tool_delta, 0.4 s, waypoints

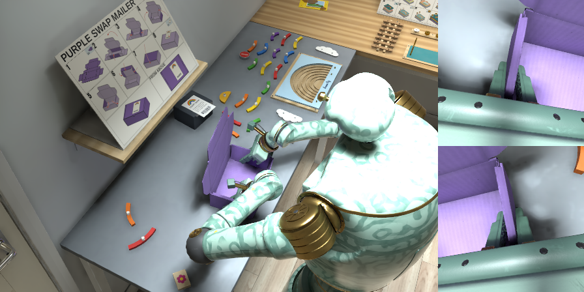R 82 1238 1059, -58 79 18, 31 1 95, 16. L 19 1238 850, -58 79 20, 31 -1 95, 16. Base. Camera 1272, -1 74 67, 100 1 0

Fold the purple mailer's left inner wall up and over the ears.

R499503501499501499484 L500500502501502501484 B500500500
